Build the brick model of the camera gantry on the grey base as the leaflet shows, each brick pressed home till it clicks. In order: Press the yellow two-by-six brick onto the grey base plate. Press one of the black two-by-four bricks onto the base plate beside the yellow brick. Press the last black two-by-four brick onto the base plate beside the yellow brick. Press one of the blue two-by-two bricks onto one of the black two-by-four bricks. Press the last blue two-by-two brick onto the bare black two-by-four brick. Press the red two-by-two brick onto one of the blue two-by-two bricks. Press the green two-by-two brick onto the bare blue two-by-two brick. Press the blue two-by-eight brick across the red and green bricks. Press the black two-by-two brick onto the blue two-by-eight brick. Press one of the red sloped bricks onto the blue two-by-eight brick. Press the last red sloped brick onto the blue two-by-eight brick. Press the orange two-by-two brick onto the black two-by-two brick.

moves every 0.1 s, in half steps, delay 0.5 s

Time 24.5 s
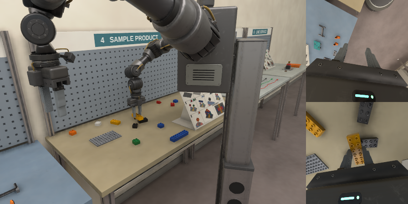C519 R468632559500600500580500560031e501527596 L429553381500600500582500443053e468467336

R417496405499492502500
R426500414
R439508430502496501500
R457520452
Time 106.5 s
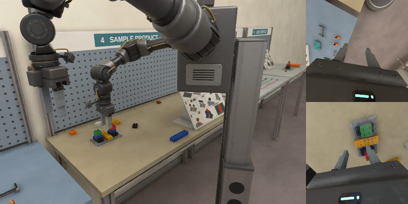C519 R436622505499600500431499572054e469525545 L429553381500600500582500443053e468467336

R631510506e507508508
R627508505e503512497
R630508505
R630508505
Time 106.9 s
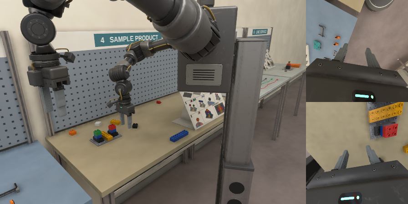C519 R462623506499600500431500573054e474528559 L429553381500600500582500443053e468467336

R631508503e490532448
R630508505501502498500e485534421
R626508504e483542391
R613514504e491550377
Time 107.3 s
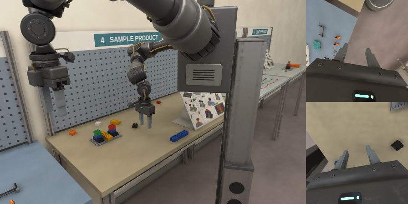C519 R489625507499600500431500573054e476531562 L429553381500600500582500443053e468467336

R594520504e503556382
R562522503
R532522502
R510516503
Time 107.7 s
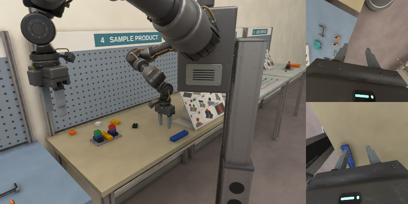C519 R516627509500600500432500573054e475538553 L429553381500600500582500443053e468467336

R503510503
hold
hold
hold
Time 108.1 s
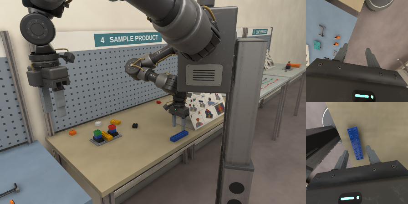C519 R532631509500600500432500573054e475549531 L430553380500600500582500443053e468467336

R500514500
R499530502
R499538504
R500538503
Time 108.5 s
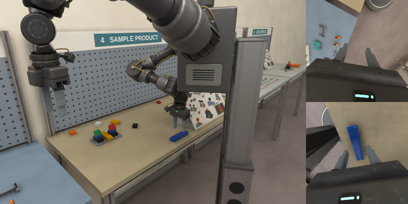C519 R533633509500600500432500573054e477552532 L429553381500600500582500443053e468467336

R500530500
R501520498500500500460
R501510498500500500460
R501504498500500500460
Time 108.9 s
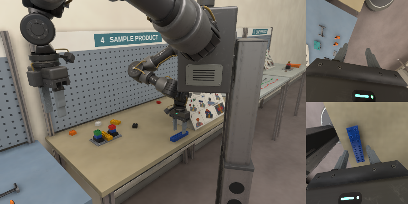C519 R533636509500600500432500573054e478554536 L429553380500600500582500443053e468467336

R500502500499500502460
R500500500499500502468
hold
R500500500
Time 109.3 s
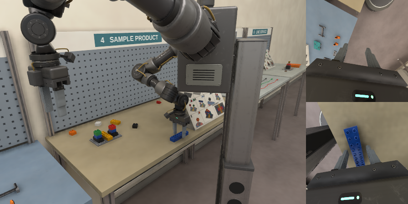C519 R533642509500600500432500573053e483558544 L430553381500600500582500443053e468467336

R500490500
R500476500
R500462500
R500460500
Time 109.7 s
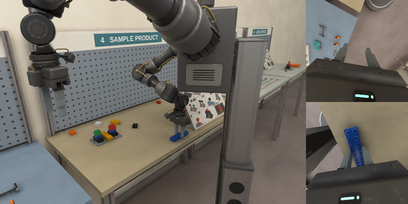C519 R533642509500600500432500573031e483559545 L429553381500600500582500443053e468467336

R500472500
hold
hold
hold
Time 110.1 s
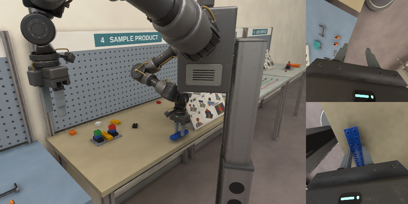C519 R533639509500600500432500573031e482557543 L429553381500600500582500443053e468467336

hold
R490498500
R477494500
R450488501
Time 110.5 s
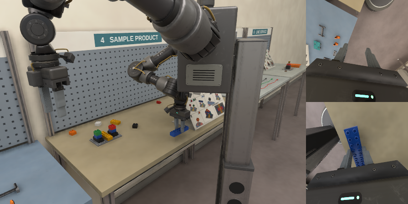C519 R533634509500600500432500573031e478554535 L429553380500600500582500443053e468467336

R422486504
R394482504e489422596
R375480505
R368476504498498499500
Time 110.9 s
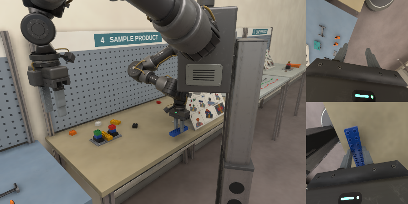C519 R532634509500600500432500573031e478553536 L430553381500600500582500443053e468467336

R370476505
R368476504
R368476504e493444512
R368476504e489446501
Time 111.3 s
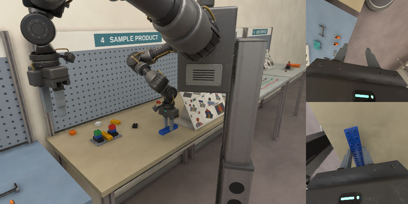C519 R514631510500600500432500573031e476543550 L429553381500600500582500443053e468467336

R368476504
R370478505
R370478505
R370478505502498501500
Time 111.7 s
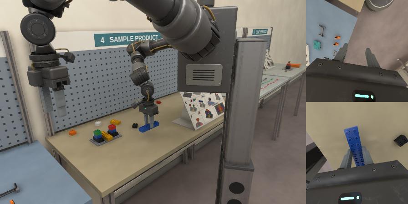C519 R487626511501600500431501573031e475528562 L429553381500600500582500443053e468467336

R375480505
R387484503
R404494504
R432510504
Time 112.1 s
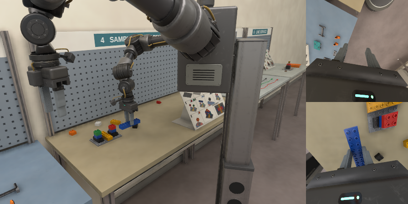C519 R460622512501600500431501573031e473519561 L429553381500600500582500443053e468467336

R459524503
R482528501
R494524501499500502500
R502518501
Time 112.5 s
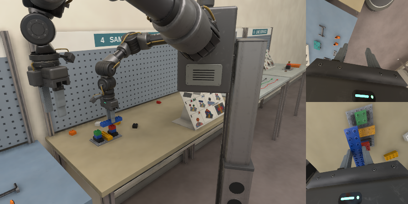C519 R435618512501600500431501572031e469515552 L429553381500600500582500443053e468467336

R502510501
hold
hold
hold
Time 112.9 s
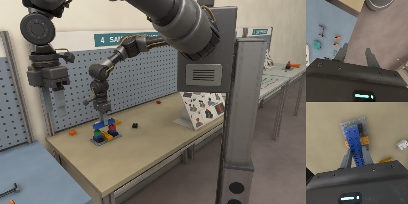C519 R427622512501600500431500572031e467518544 L429553381500600500582500443053e468467336

hold
hold
hold
hold
R500502500
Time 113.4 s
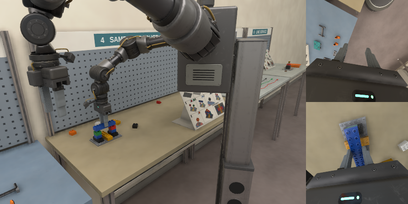C519 R427624512500600500431500572031e467520544 L429553381500600500582500443053e468467336

hold
R501504498
hold
R502504501
R502504501
R502506501
R500510500
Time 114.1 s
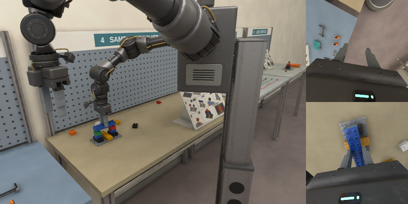C519 R427624512500600500431500572031e467521544 L429553381500600500582500443053e468467336

R500520500
R500532500
R500536500
hold
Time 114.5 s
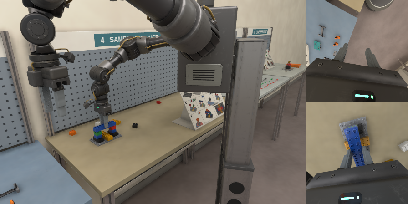C519 R427625512500600500431500572031e468521544 L429553381500600500582500443053e468467336

R500518500
R502504501
R500498500
R500494500
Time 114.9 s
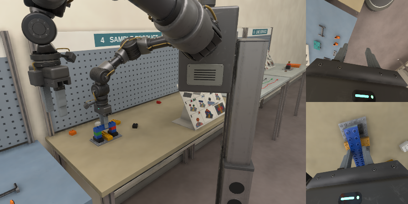C519 R427626512500600500431500572031e468522543 L430552380499600500582501443053e468467336

R503494500
R503494500
hold
hold
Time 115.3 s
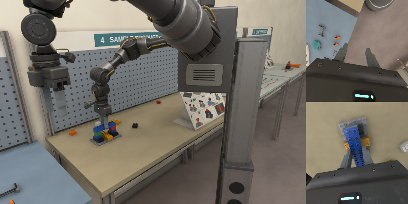C519 R427626512500600500431500572031e468522543 L429553381500600500582500443053e468467336

hold
hold
R501504498
R503506500500500500523
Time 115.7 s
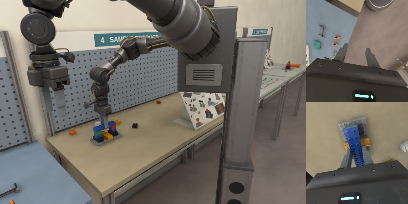C519 R427625512500600500431500572031e468522544 L430553381500600500582500443053e468467336

hold
R500500500
hold
hold
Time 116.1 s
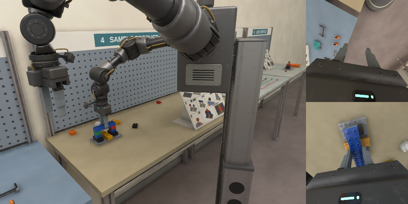C519 R427626512500600500431500572031e468522544 L429553381500600500582500443053e468467336

hold
hold
hold
hold
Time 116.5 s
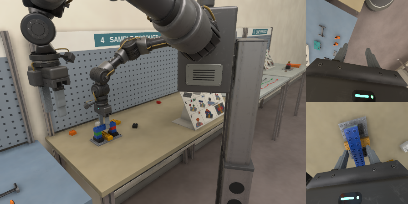C519 R427626512500600500431500572054e468522543 L429553381500600500582500443053e468467336

R500488500
R502476501
R502464504
R509464508500504500500
R525472523500514500500e506474541
R547488538500526500500e513484560
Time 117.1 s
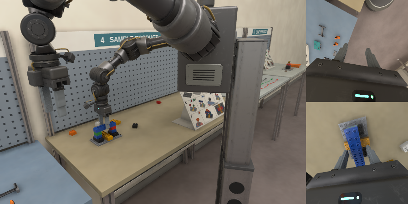C519 R427626512500600500431500572054e468522543 L429553381500600500582500443053e468467336

R564504557500540500500
R578516569500552500500
R590526576500560500500
R592526577500562500500
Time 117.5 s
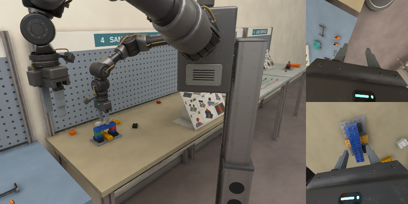C519 R428619513500600500432500573054e468517546 L429553381500600500582500443053e468467336

R590526576498562499500
R586526572498560499500
R575530563501552498500
R561534552501542498500
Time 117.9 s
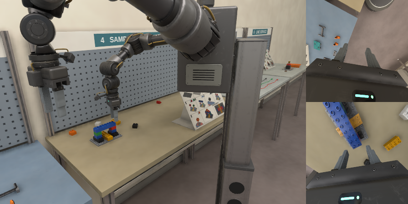C519 R442621525500600500458500591054e473517562 L429553381500600500582500443053e468467336

R536530532500526500500
R519522515
R505514504
R503508500501500498500
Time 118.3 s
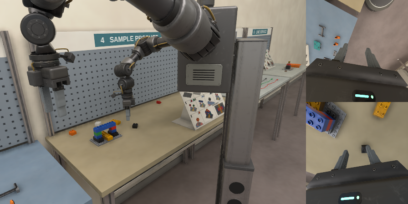C519 R460626541499600500500500600054e486522582 L429553381500600500582500443053e468467336

hold
hold
R500500500
hold
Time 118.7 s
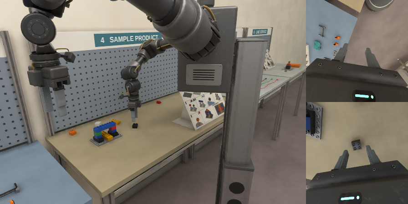C519 R467632547499600500516500599054e493527590 L430553381500600500582500443053e468467336

hold
R498514499
R498530499500498500500
R498540499e496520489
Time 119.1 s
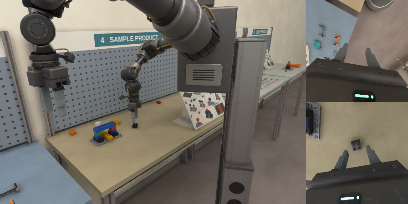C519 R467632546500600500516500599054e493528589 L429553381500600500582500443053e468467336

R500538500
R500530500
R500518500500500500460
R500510500500500500460
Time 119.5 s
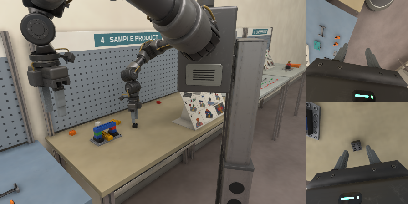C519 R467634546500600500516500599054e493528589 L429553381500600500582500443053e468467336

R500504500499500502460
R500502500499500502460
R500500500500500500466
hold
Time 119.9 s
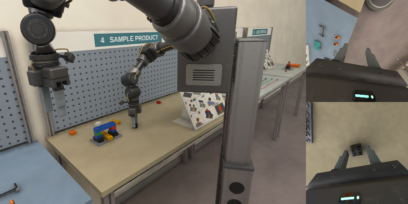C519 R467641546500600500515500599054e492533586 L429553381500600500582500443053e468467336

R500498500
R500488500
R500476500
R500464500
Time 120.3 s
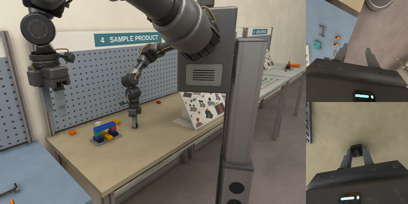C519 R467642546500600500515500599031e493534586 L429553381500600500582500443053e468467336

R503460500
R502472501
hold
hold
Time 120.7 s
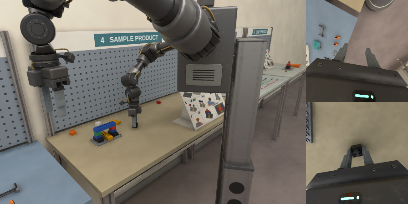C519 R467641546500600500515500599031e493533586 L429553381500600500582500443053e468467336

hold
hold
R497488497
R489476491500496500500
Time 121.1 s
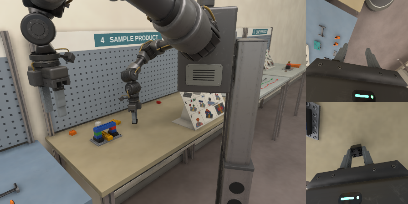C519 R467634546500600500515500599031e493529588 L430553381500600500582500443053e468467336

R473464476500482500500
R455456461500468500500
R433450443500456500500
R420448433500446500500e435454427
R414446425500440500500
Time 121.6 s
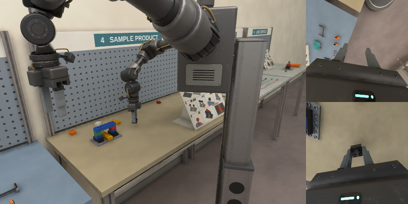C519 R466633546500600500515500599031e493528588 L429553381500600500582500443053e468467336

R414448425500440500500
R417454428500442500500
R420462433500446500500
R430478441500454503500
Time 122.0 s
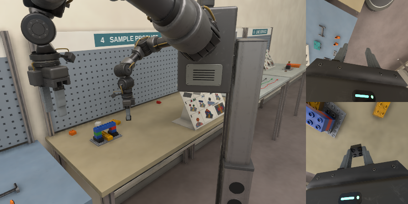C519 R456624537500600500490500600031e486522582 L430553381500600500582500443053e468467336

R441496449500462503500
R462516467500476500500
R478528482500488500500
R492532494
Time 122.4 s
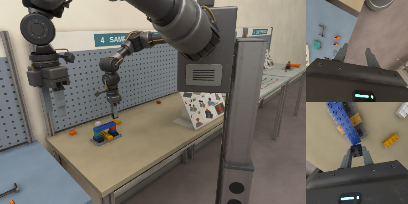C519 R439614522501600500450500587031e473513564 L429553381500600500582500443053e468467336

R497526500
R502518501
R502510501
R500504500
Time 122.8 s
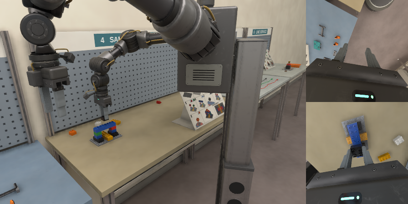C519 R428614513501600500431500573031e468512548 L429553380500600500582500443053e468467336

hold
hold
hold
hold
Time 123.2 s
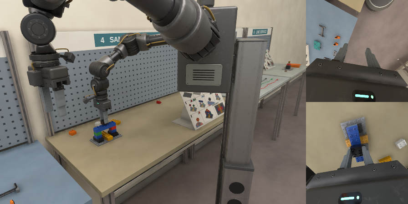C519 R427619512500600500431500572031e467516545 L429553381500600500582500443053e468467336

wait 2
R501502498500498500500
R501504498
R500504500
R500504500
R500504500
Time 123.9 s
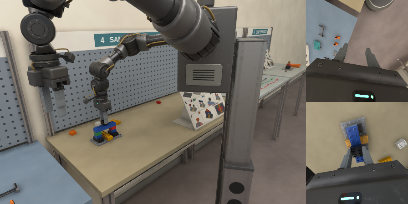C519 R427619512500600500431500572031e467517545 L429553381500600500582500443053e468467336

R502504501
R502504501
R502508501
R502516501
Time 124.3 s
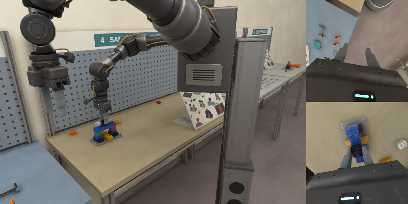C519 R427620512500600500430500571031e467517545 L429553381500600500582500443053e468467336

R502524501
R502526501
hold
R502514501
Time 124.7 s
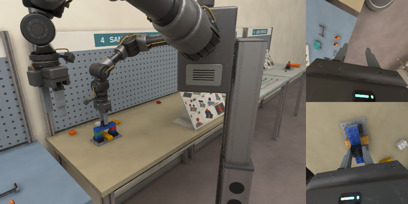C519 R427621512500600500430500572031e467518545 L429553381500600500582500443053e468467336

R502506501
R502500501
R502496501
R502494501
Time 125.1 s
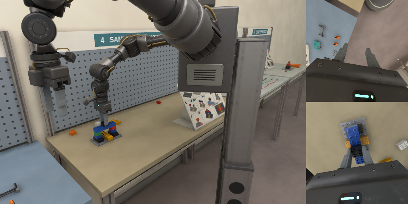C519 R427621512500600500430500572031e467519544 L430552380499600500582501443053e468467336

hold
hold
hold
hold
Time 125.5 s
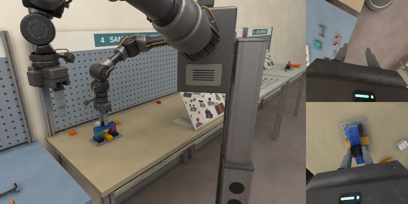C519 R427621512500600500430500571031e467518545 L429553381500600500582500443053e468467336

R500504500
R500506500500500500523
hold
hold
hold
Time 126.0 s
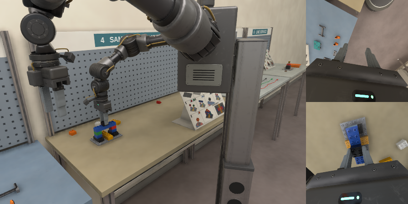C519 R427621512500600500430500571031e467518545 L429553381500600500582500443053e468467336

hold
hold
hold
R500486500
